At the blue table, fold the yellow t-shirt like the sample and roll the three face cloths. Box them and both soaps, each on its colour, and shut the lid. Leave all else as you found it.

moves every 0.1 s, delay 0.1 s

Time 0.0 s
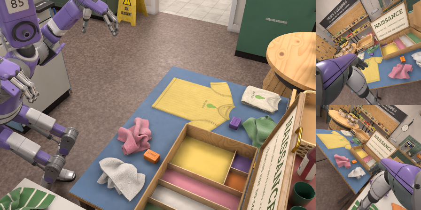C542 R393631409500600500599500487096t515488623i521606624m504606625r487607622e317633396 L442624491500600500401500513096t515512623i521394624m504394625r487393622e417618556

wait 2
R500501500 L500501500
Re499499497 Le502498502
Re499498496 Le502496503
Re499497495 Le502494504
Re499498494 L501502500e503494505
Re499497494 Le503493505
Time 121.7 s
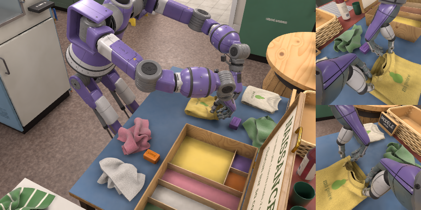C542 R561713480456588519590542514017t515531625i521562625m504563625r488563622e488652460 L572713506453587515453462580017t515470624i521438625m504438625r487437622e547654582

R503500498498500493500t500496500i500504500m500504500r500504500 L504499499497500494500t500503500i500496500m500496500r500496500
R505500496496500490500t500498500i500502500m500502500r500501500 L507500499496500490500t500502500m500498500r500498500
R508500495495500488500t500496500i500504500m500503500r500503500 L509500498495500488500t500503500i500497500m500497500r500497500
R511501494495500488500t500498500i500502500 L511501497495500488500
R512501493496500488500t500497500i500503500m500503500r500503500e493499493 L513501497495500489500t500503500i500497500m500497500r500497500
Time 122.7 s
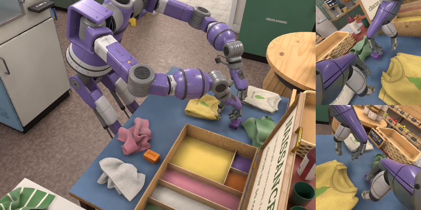C542 R572711474489599507599511511033t514523625i521571625m504571625r488571622e481652453 L584712503486599502445490583032t515477624i521429626m504429625r487428622e548654591

R500485498497500491500t501499500 L501484502496500491500
R498481498497500491500i500501500r500501500 L500481502497500491500m500499500
R498482498497500493500 L499482502497500493500
R499485499498500495500 L499485501498500495500e502492509
R499492500499500497500 L500492501
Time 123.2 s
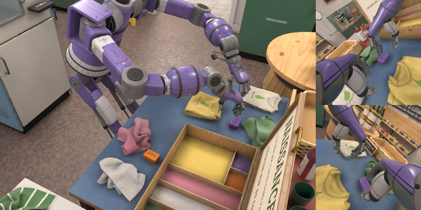C542 R573703473503600501599497510035t515522625i521572625m504571625r487573622e475651448 L585703504501600496444503583035t515478624i521429626m504428625r487428622e549652597

L501497500500500499500
hold
R500500499 L500500500
R500500500t500499500m500501500r500501500 L500499501i500499500r500499500
R499500502500502501500 L500498508
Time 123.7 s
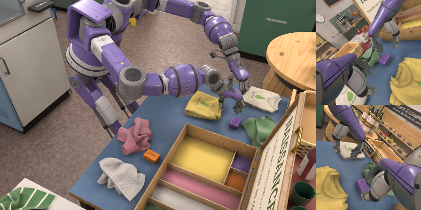C542 R573702473505600501599495510035t515522625i521572625m504572625r487573622e475650448 L585702504502600496444504583035t515478624i521429626m504428625r487428622e549651598

R498500504500505501500t500497500i500502500m500502500r500502500 L499496517499500500500t500501500i499498500m500499500r500499500
R497500508500507501500m500502500 L498493527499500499500
R496501511500508502500i500502500m500502500 L498491533499500499500t500502500i500498500m500498500r500498500
R495502513500510502500t500498500i500502500m500502500r500502500 L497489537
R496502514500510502500t500498500i500502500m500502500 L496488538499500500500t501502500m500498500
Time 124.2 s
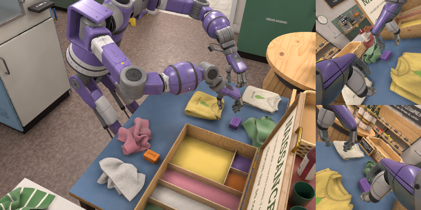C542 R571702476503600500600497500040t515519625i521574625m504574625r487575622e475651448 L584699515504600495444506583038t514480624i521426626m504426625r487426622e548650608

R496502516500510502500t500497500i500503500m500503500r500503500 L494487538499500500500i500499500
R496503517500511503500i500502500r500502500 L493487537499500500500t500502500i500498500m500498500r500498499
R496505518500512503500t500497500i500502500m500503500r500503500 L492487536498500499500
R496508520501512503500i500502500e511503510 L491487535497500498500t500502500i500498500m500498500r500498500e485488539
R496512521501513503500t500497500i500502500m500502500r500502500 L490486534496500498500t500502500
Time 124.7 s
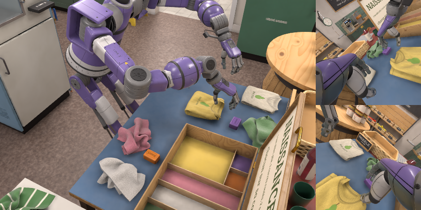C542 R569704485499600500598501480048t515516625i521578625m504578625r487579622e479653451 L580692534506599492444510582043t515482624i521424626m504424625r487423621e543647628

R497514522501513503500i500502500r500502500 L489485533496500498500t500502500i500499500r500499500
R498514519501510503500i500502500m500501500 L490489527497500499500m500499500r500499500
R499511514500508502500 L493491519498500499500
R499507508 L496495510
hold
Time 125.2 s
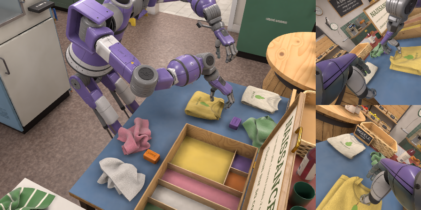C542 R567710494495600502592506462052t515513625i521581625m504580625r487581622e484656458 L576685548509599486445517582046t515484624i521423626m504422625r487422622e534641645

hold
hold
R500504500
R500509500
R500514500
R500516500
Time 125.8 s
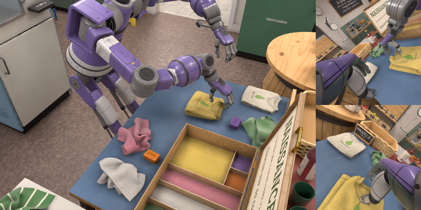C542 R567712494495600502592506462052t515513625i521581625m504580625r487581622e484657459 L575686548509599486445516582046t515484624i521423626m504422625r487422622e533641645

R500517500
R500516500
R499515500
R500511500e500502501
R500506500
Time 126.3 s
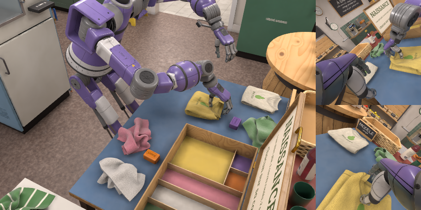C542 R567720494495600502592506462052t515513625i521581625m504580625r487581622e484662461 L576686548509599486445516582046t515484624i521423626m504422625r487422622e533641645

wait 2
Rt501500500
Rt501502500i500499500m500499500r500497500
R499502500t501509499i500495499m500497499r500494500
R498502500t501504500i500496500m500497500r500497500
R497502500500500501500t501512499i500494500m500496500r500496500
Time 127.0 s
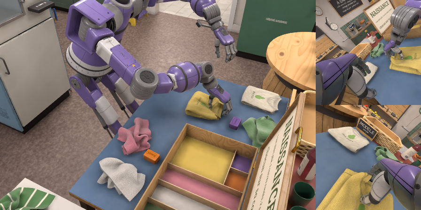C542 R567721495495600502592506462048t515515624i521578625m504578625r487577622e484661461 L575686548509599486445516582046t515484624i521423626m504422625r487422622e533641645

R498502500t502527494i500486498m501492498r500496500
R498502501t504542485i499477494m501487496r500495500
R498502501t504536486i499479494m500486497r500494500
R497501500t502515494i500489497r500492500
R498501500t501507498i500491498m500495500
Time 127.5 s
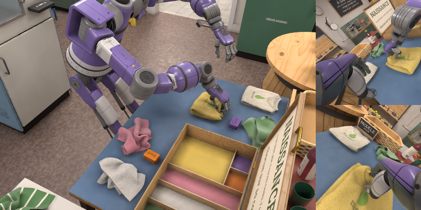C542 R566722495494600503592507462003t516546617i520562622m504565622r487571622e484662460 L576686548509599486445516582046t515484624i521423626m504422625r487422622e533641645

R498501501t500498502i500496500m500500501r500498500
R498501502t499486505i500503501m500503501r500502500
R497502501501500501500t498480506i500506502m500505502r500503500
R497502501i500505502m500502502r500500499
R497502501t499487503r500499500
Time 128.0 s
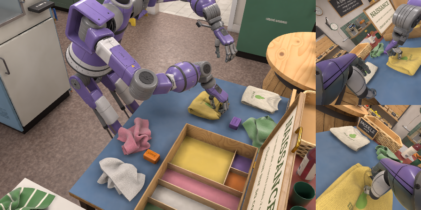C542 R565721495494600503592507462015t516535622i521565624m504566624r487568622e483662460 L576686548509599486445516582046t515484624i521423626m504422625r487422622e533641645

R497503501t500497501i500499500m500497500r500497500
R497503501t501508499i500496499m500498499r500494500
R497503501t502521494i500489497m500495498
R497503501t504534486i500482493m500492496
R497503501t505536481i499480492m500489496r500498500
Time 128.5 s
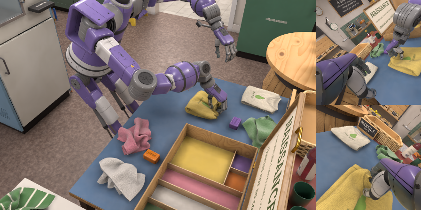C542 R563721496493600503592508462006t516540621i521559624m504563624r487562622e482662459 L575686548509599486445516582046t515484624i521423626m504422625r487422622e533641645

Rr500498500
R498502501500500501500i499481492m501492497r500497500
R497502501t505529483i501479491m501491497r500497500
R497502501r500497500
R497503501t505530483i499478491m500490497r500497500
